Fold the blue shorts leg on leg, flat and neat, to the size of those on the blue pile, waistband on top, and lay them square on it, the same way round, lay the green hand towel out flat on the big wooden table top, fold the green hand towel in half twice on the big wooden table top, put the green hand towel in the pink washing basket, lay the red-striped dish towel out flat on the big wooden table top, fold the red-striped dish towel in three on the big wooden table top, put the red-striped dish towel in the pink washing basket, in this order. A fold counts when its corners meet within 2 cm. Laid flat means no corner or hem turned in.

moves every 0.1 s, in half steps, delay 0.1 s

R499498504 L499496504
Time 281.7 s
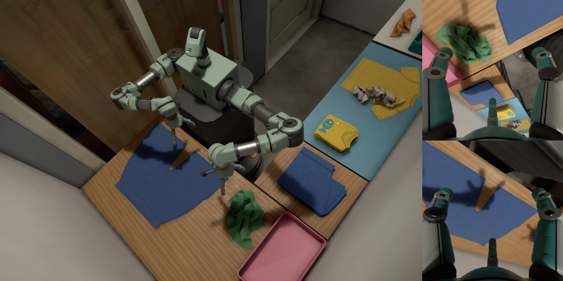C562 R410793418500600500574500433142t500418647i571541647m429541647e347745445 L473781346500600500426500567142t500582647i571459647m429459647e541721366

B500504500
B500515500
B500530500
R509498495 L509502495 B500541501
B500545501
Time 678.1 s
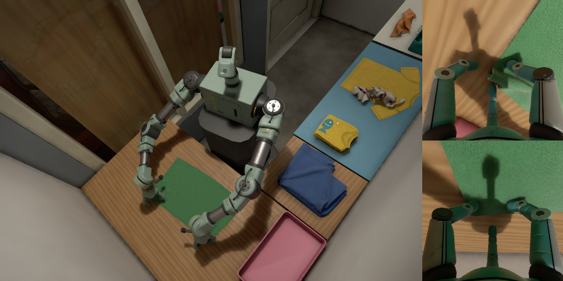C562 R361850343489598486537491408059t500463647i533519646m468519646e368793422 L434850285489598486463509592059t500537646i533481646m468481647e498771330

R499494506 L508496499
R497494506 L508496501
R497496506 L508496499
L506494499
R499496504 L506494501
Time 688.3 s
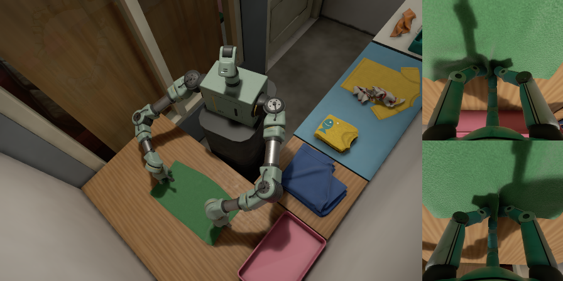C562 R373852375489599508409494458011t500489646i513509646m489507647e358787437 L462851306510599491519507598011t500512647i514489647m490495647e518761323

Rt500505500i497497500m506496499 Li502503500m506503499
Rt500499500i497496500m507496499 Lm507504499
Ri497496500m503498498
Rt500506497i495496497m509494495 Lt500498499i501503500m504503498
Rt500517491i482489488m521487484 Lt500488494i488510493m516509489
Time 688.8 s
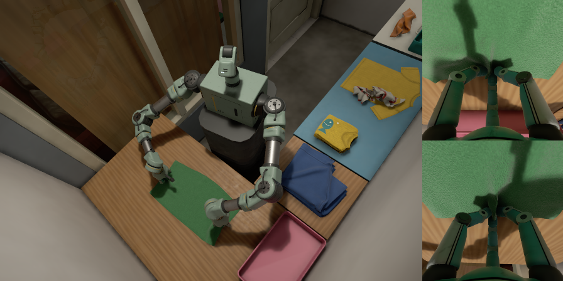C562 R373852375489599508409493459007t500490647i512507647m491505648e358787437 L462852306510599491519507598008t500512647i514489646m494496649e518761323

Rt500526484i472483477m532482473 Lt500478488i476516484m527516477
Rt500528481i469481473m535480468 Lt500473482i469520475m533519467
Rt500527482i470482474m534480469 Lt500477484i471518477m531518469
hold
R501500504 L502498502
R501492504 L502490502
R501480504 L502478502
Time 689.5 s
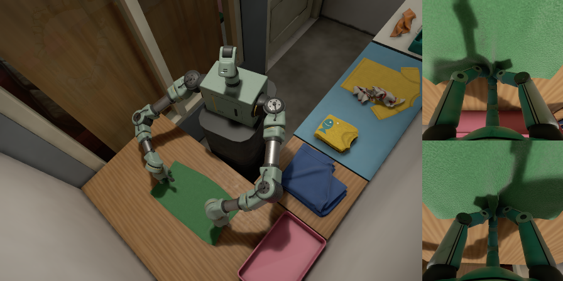C562 R373852375489599508409494459003t500493646i510507645m493505647e358786437 L463852306511599491519507598000t500507645i511493644m497498646e518761323

R501466504 L502464502
R503450507 L503452507
R505442507500502502500 L507442509
R508438512 L510438512
R512436514 L514438514
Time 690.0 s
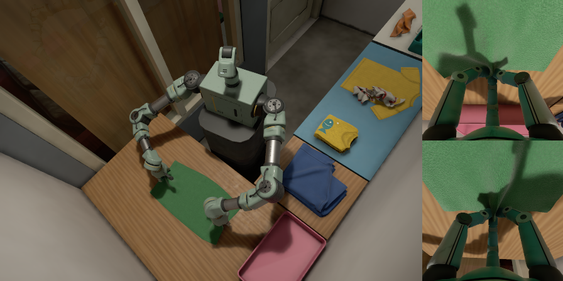C562 R373844376489599508409493459003t500493646i510507645m493505647e356780438 L463843307511599491519507598000t500507645i511493644m497498646e521754322

R515436519 L515440517
R518438523 L519440521
R520442526 L520440524
R522444528 L522442526
R524446528e493472505 L524446528
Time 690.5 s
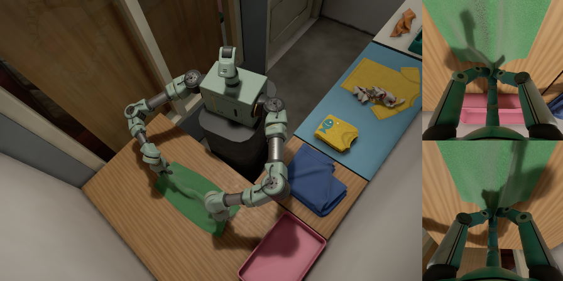C562 R377831380489599508409493459003t500493646i510507645m493505647e353770439 L466831311510599491519507598000t500507645i511493644m497498646e526745322

R523448530e493470507 L526448529
R525450533 L527450533
R527452535 L527452535
R529456535 L526456537
R529460535 L527462535
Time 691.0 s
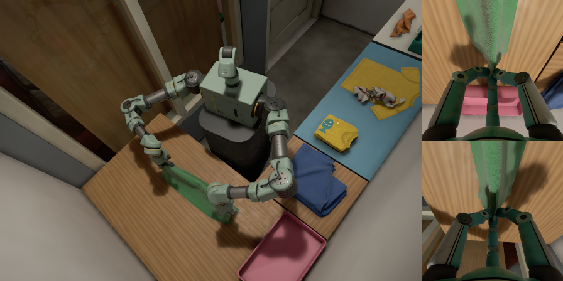C562 R382820387488599508409493459003t500493646i510507645m493505647e351762442 L471820318510599491519507598000t500507645i511493644m497498646e533738323

R524468528 L523468530
R518476523 L518476523
R514486514 L513484516
R507492509
hold
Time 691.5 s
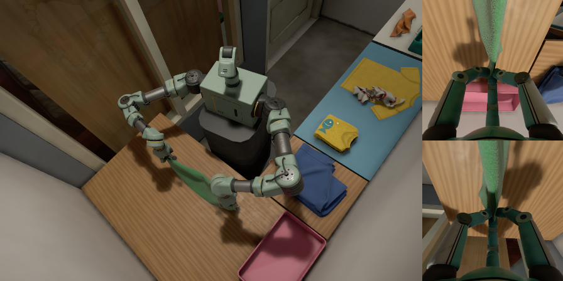C562 R386815392489599508409493459003t500493646i510507645m493505647e350758443 L476815323511599491519507598000t500507645i511493644m497498646e536735324

R502496502
hold
hold
hold
hold
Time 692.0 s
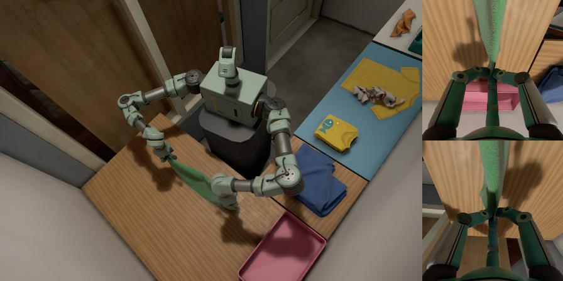C562 R386815392489599508409493459003t500493646i510507645m493505647e350758443 L476815323511599491519507598000t500507645i511493644m497498646e536735324

hold
hold
hold
hold
hold
